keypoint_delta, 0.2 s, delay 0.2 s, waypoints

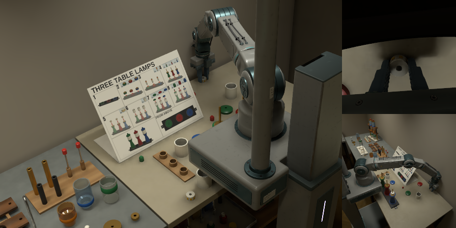R 69 1103 1845, -1 100 0, 80 1 61, 28. Base. Camera 1899, -4 57 82, 100 7 0

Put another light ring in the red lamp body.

R500480500506500505494500495 B500500500
